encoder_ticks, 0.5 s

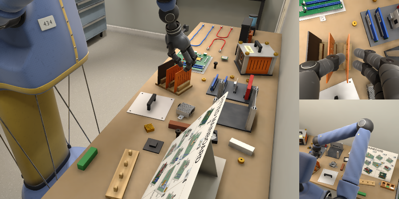R joints 117 4 -114 117 -45 -4 -136, 604 242 136, 21 32 -92, 92 -38 7, 17, tips 0 -20 176, 15 19 178, -15 19 179. Torso joints 648. Base. Camera 837 -772 662, -30 76 -57, 93 37 1
3384,2094,745,3385,1533,2000,505,17,0,-20,176,15,19,178,-15,19,179,648,0,0,2048

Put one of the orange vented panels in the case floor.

3355,2089,732,3380,1544,1972,501,7,0,-16,176,15,15,178,-15,12,178,648,0,0,2048
